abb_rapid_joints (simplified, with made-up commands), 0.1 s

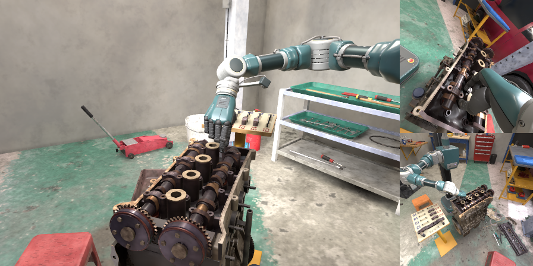R joints 87 56 -94 97 118 -61 -58, 506 -139 776, 0 0 -100, 0 100 0, 14, tips 15 26 124, 15 67 126, 6 43 73, -10 41 65, -22 39 59. Torso joints 522. Base. Camera 340 568 1102, 30 -88 -37, -95 -32 1
MoveAbsJ [86.7,56.0,-93.8,97.4,117.8,-60.8,-58.0], v10, fine, tool0;
g_MoveTo 13.6;
Set_thumb [15.4,26.5,124.3];
Set_index [14.8,67.2,125.9];
Set_middle [5.9,43.0,73.5];
Set_ring [-10.1,40.8,65.4];
Set_little [-21.7,39.4,59.2];
Set_torso [521.8];
Set_base [0.0,0.0,0.0];

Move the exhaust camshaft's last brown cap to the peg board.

MoveAbsJ [85.4,55.8,-93.9,96.8,117.4,-60.0,-58.8], v60, fine, tool0;
Set_thumb [15.3,26.6,124.3];
Set_index [14.6,66.9,125.8];
Set_middle [6.2,43.2,73.3];
Set_ring [-10.2,40.7,64.7];
Set_little [-21.6,39.4,58.6];
Set_base [-0.1,0.1,0.0];
